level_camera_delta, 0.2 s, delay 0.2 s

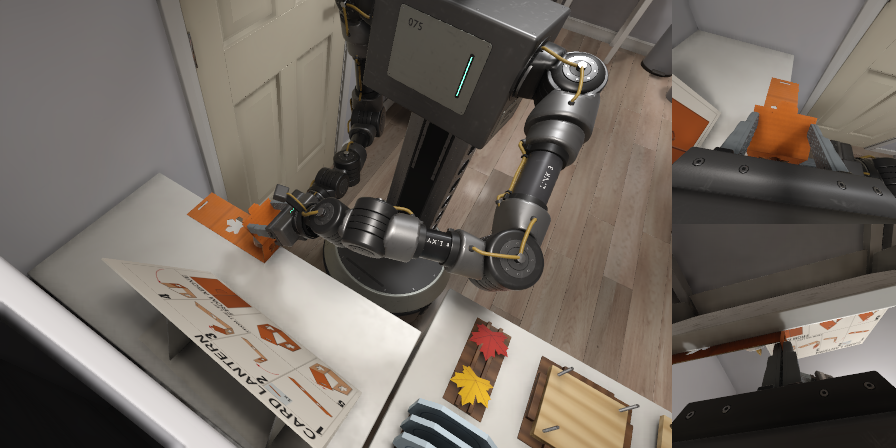R -65 771 515, -53 -1 -84, 84 0 -54, 1. L -103 673 496, -70 56 45, 54 0 84, 68. Base. Camera 1592, 6 81 58, 100 -7 0

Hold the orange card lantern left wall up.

R500501500501500500499 L536527477513500520533 B500500500
